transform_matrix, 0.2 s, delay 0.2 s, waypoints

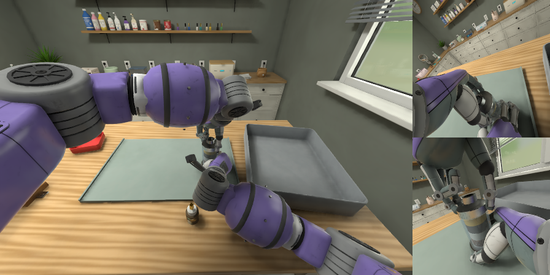R 589 -5 29, 64 40 -65, 60 -80 10, 56, tips 16 10 124, 25 77 126, 6 87 125, -10 43 56. L 589 -8 121, 0 0 -100, -83 -55 0, 54, tips 15 -11 125, 23 -80 126, 6 -80 126, -10 -40 66. Base. Head 1 35. Camera 179 1 435, 81 1 -58, 1 -100 0
right matrix: 0.480 0.598 0.642 0.589 0.456 -0.795 0.400 -0.005 0.749 0.101 -0.655 0.029; gripper: 0.056; thumb: 0.016 0.010 0.124; index: 0.025 0.077 0.126; middle: 0.006 0.087 0.125; ring: -0.010 0.043 0.056
left matrix: 0.553 -0.833 0.000 0.589 -0.833 -0.553 0.001 -0.008 0.000 -0.001 -1.000 0.121; gripper: 0.054; thumb: 0.015 -0.011 0.125; index: 0.023 -0.080 0.126; middle: 0.006 -0.080 0.126; ring: -0.010 -0.040 0.066
base: 0.000 0.000 0.000
head: 0.013 0.619

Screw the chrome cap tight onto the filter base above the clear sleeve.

right matrix: 0.484 0.599 0.638 0.590 0.463 -0.794 0.394 -0.004 0.743 0.104 -0.661 0.027; gripper: 0.042; thumb: 0.014 0.038 0.119; index: 0.023 0.065 0.124; middle: 0.006 0.072 0.123; ring: -0.010 0.042 0.056
left matrix: 0.420 -0.908 0.002 0.589 -0.908 -0.420 0.001 -0.008 0.000 -0.002 -1.000 0.118; gripper: 0.037; thumb: 0.016 -0.033 0.122; index: 0.023 -0.069 0.125; middle: 0.006 -0.070 0.124; ring: -0.010 -0.040 0.063
head: 0.012 0.617
